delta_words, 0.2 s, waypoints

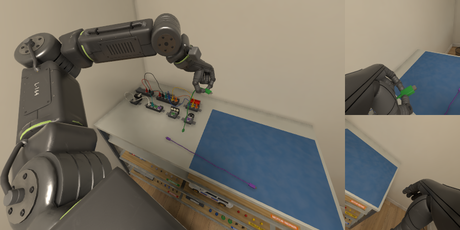R 510 312 -96, 0 100 0, 59 0 81, 81, tips 13 -10 103, 18 89 104, 3 90 105, -11 90 102, -24 88 86. L 107 248 346, 21 94 -27, -78 0 -62, 4, tips 15 -27 90, 16 -49 92, 5 -38 53, -8 -36 47, -18 -35 43. Base. Head 37 46. Camera 622, 0 72 70, 100 0 0

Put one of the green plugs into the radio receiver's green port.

R right 0 tipaway 0t500500500i500500500r500500500 L right 2 down 16 near 4 ccw 1 close 3t501494498i501506497m500500500r500500501l500500500 B500500500
